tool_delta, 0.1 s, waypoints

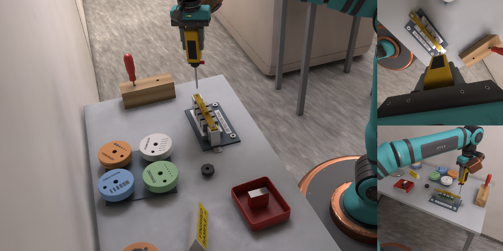R -37 573 1082, 0 100 0, -98 0 19, 42. Camera 1672, -6 63 77, 100 9 0

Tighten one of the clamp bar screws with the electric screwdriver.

R502503504500500500490
